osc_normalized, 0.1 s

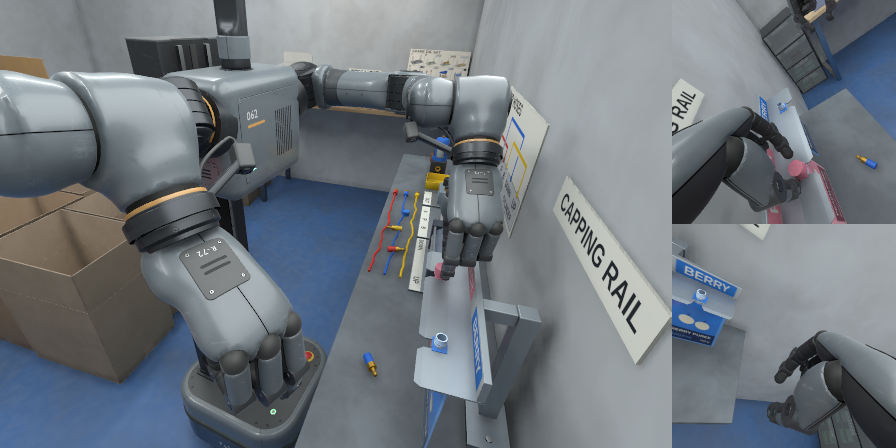R 434 -494 1091, -1 -1 -100, 95 -31 -1, 13, tips 17 26 123, 25 67 125, 6 44 75, -13 40 67. L 563 -215 1067, 0 2 -100, -30 95 2, 13, tips 17 -25 123, 25 -67 125, 6 -43 71, -13 -42 62. Base. Camera 564 -643 1358, -33 79 -51, 91 41 3

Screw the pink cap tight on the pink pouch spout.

[0.000, 0.000, 0.000, 0.000, 0.000, 0.000, 0.73, 0.000, 0.000, 0.000, 0.000, 0.000, 0.000, 0.000, 0.000, 0.000, 0.000, 0.000, 0.000, -0.004, 0.006, 0.000, -0.001, -0.005, 0.290, 0.71, 0.000, 0.000, 0.000, 0.000, 0.000, 0.000, 0.000, 0.000, 0.000, 0.000, 0.000, 0.000, 0.000, 0.000, 0.000]
